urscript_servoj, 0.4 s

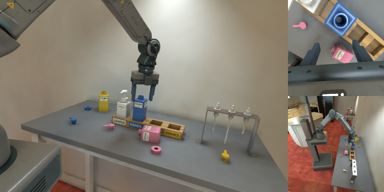R joints 21 38 -16 94 22 48 106, 550 -282 163, 13 6 -99, 44 -90 0, 72. Torso joints 569. Base. Camera -173 -338 367, 96 7 -26, 9 -99 8
servoj([0.3725, 0.6548, -0.2772, 1.6337, 0.3903, 0.8370, 1.8430])
rq_move(87)
set_torso([0.569])
set_base([0.000, 0.000, 0.0000])

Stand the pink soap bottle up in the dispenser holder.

servoj([0.1888, 0.7264, -0.3990, 1.6450, 0.0072, 0.8584, 1.7283])
